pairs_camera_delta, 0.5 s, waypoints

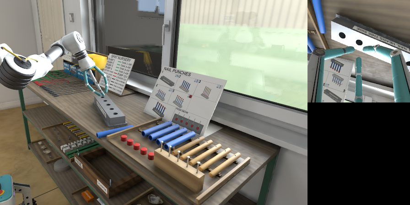R -270 -50 1177, 39 84 37, -26 -28 92, 24, tips 0 -19 199, 16 9 199, -16 9 199. Base. Camera 509, 4 -94 -34

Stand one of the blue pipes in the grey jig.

position x=+0 y=+0 z=+1 grip=+1 thumb thumb_x=+0 thumb_y=+0 thumb_z=-1 index index_x=+0 index_y=+0 index_z=+0 middle middle_x=+0 middle_y=+0 middle_z=+0 | base forward=-15 left=+111 turn_left=-8.3
